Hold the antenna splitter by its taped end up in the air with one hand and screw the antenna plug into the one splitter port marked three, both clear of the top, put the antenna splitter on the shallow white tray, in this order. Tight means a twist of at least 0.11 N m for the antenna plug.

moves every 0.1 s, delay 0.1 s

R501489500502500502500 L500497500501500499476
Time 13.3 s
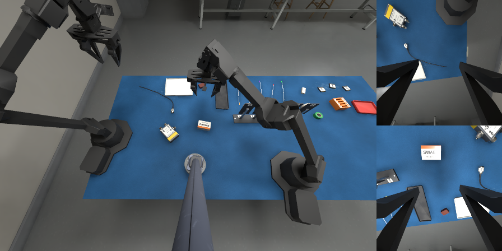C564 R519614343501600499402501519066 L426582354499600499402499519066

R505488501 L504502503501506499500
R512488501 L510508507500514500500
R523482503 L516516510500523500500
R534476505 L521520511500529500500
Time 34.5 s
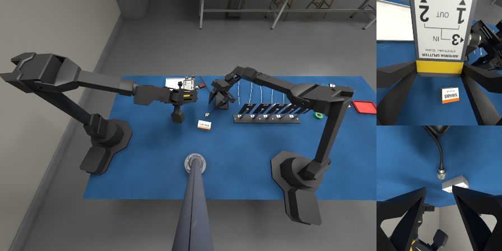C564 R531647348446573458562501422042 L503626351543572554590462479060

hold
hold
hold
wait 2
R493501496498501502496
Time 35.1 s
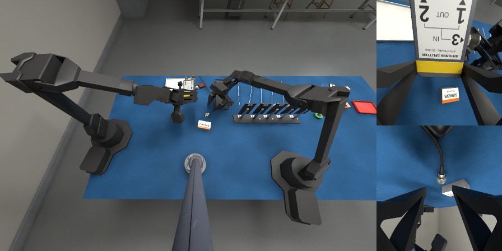C564 R531649347446573458562501422042 L503626351543572554590462479060

R489507492496502502500
R486512489494503503500
R485513488494503503500
R488512491
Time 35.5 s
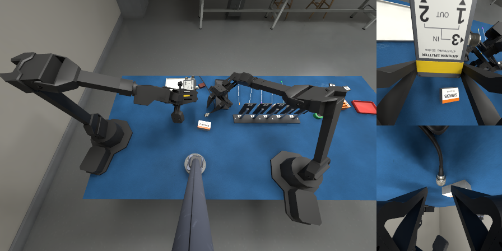C564 R528653345444570456560497420038 L503626351543572554590462479060

R491511494498502502500
R494509498
R495507500
R496503500
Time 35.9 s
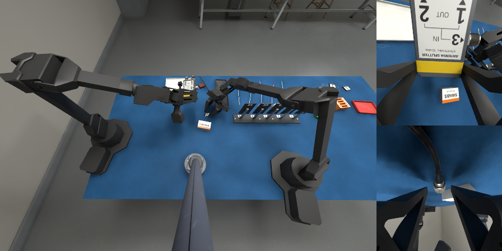C564 R526657343443568455559496419038 L503626351543572554590462479060

R496500500500500501500
hold
hold
hold
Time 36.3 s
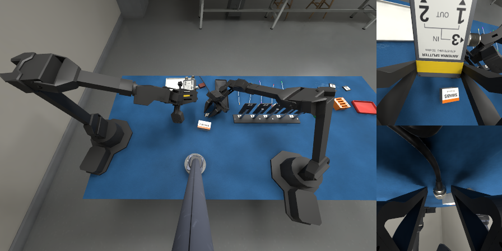C564 R526659343443568454559495419038 L503626351543572554590462479060

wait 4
R497491500501500502500
R496488500
R496485499501499503500
R496484499
R495483499
hold
hold
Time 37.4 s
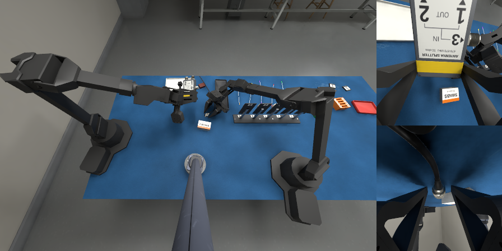C564 R526658342443568454559495420038 L503626351543572554590462479060

R496484501502500503500
hold
hold
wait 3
R497485502502500503462
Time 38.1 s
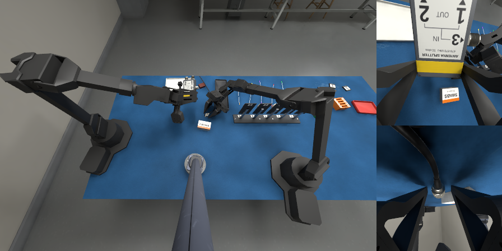C564 R526658342443567453559495420037 L503626351543572554590462479060

hold
hold
R497485502502500502500
hold
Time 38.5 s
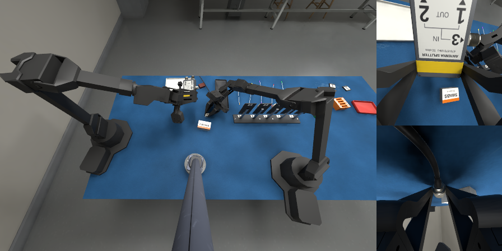C564 R526658342442567453559495420019 L503626351543572554590462479060

hold
R496481502
R495472504503500502500
R495460505504501501500
R495445506505502499500
R497433505506505494500
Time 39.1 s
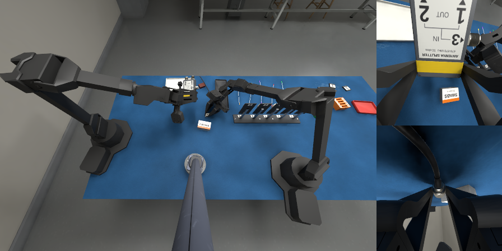C564 R526655342443568453558493419019 L503626351543572554590462479060

R499427503507509489500
R499426501509514485500
R499428502511518483500
R499431504513522484500
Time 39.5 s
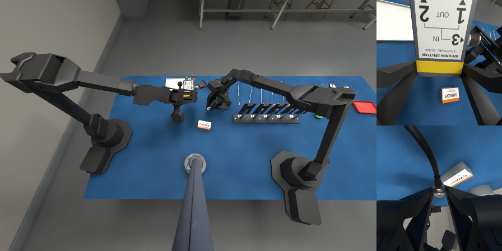C564 R527639343450578463545486412019 L503626351543572554590462479060

R500433507515526485500
R499435510516528488500
R496437513517529491500
R490444514516528495500
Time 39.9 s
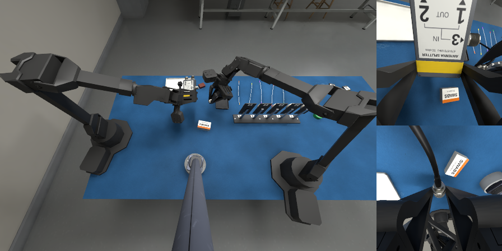C564 R527623345462592489508491401019 L503626351543572554590462479060

R483453516516526497500
R478464515514521500500
R475474512511514501500
R478487508
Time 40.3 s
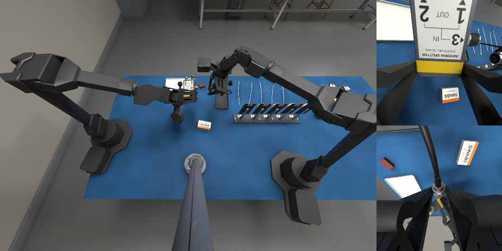C564 R522614349465593509483503402019 L503626351543572554590462479060

R486493505504503501500
R493492503
hold
hold
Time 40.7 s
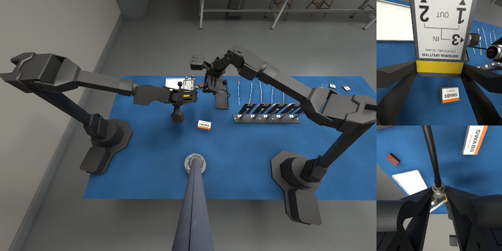C564 R518614350467593513479506402019 L503626351543572554590462479060

hold
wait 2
R496490506502502501500
R494489510503504501500
R492489511503505501500
